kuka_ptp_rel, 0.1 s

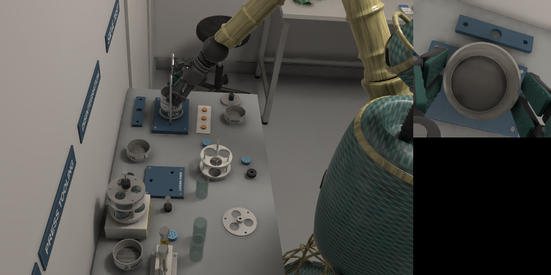R joints 149 10 8 115 52 -4 101, 786 -153 913, 52 26 -81, 45 -90 0, 83. Torso joints 498. Camera 187 951 1868, 28 -68 -68, -90 -44 7

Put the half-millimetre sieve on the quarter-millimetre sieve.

PTP_REL {A1 1.42, A2 -0.08, A3 -0.73, A4 1.00, A5 -0.02, A6 -0.68, A7 0.03}
